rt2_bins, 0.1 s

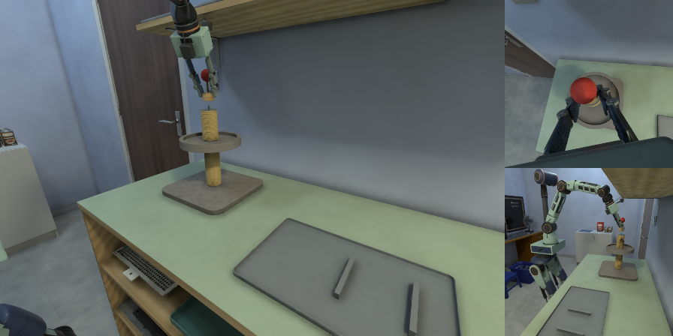R 659 -38 1212, 47 20 -86, 38 -93 -1, 38. Base. Camera 96 -641 1232, 75 56 -35, 59 -80 -1

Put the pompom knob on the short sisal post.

0 128 128 125 128 128 128 255 128 128 128
